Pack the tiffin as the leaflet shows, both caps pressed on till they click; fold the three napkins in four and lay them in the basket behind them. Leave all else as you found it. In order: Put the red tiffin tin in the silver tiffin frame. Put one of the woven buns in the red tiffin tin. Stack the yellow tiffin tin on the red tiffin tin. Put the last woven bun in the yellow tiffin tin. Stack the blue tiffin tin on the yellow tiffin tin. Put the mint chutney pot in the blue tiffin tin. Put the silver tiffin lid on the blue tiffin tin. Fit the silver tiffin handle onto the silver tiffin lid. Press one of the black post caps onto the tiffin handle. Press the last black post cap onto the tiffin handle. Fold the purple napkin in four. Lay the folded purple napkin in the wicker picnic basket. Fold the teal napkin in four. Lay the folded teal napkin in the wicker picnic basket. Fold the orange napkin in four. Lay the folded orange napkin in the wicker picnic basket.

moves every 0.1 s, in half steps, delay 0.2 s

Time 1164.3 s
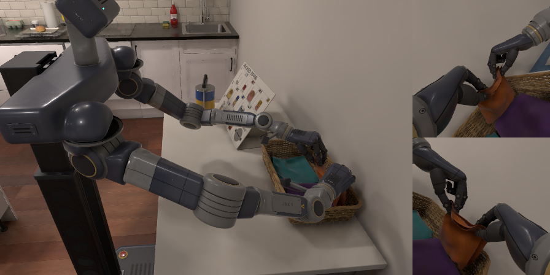C534 R610654421556564552547423544000t515539626i525552626m506552626r490543556l478542551e509607352 L601653442556575464438566541000t516465626i526451625m509449627r490457556l478458551e487644505

R482520495487500513500 L484518501511500515500
R482520495487500513500 L484518503511500515500
R480520494485502515500e502482500 L484518503509500515500
R480520494485502515500 L484520503509500515500
R480518494485502515500 L484520501509500513500
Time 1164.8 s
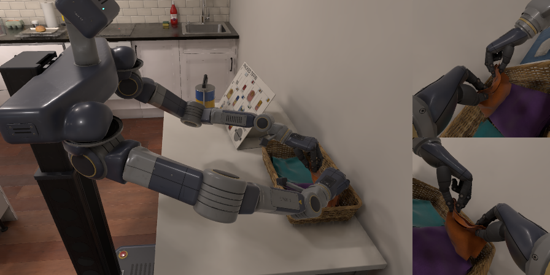C534 R606661421548575545555434552000t515539626i525552626m506552626r490543556l478542551e509602351 L597659441546584470430555546000t516465626i526451625m509449627r490457556l478458551e488642506

R480518494485500515500e503470512 L484520503509500513500
R478518494485500515500e507476515 L484522503509500513500
R476518496485502515500e506470519 L484522503509500513500
R478518494483502515500t502525490e508468525 L482522500509500513500
R476518494485500515500e508470527 L482522502509500511500
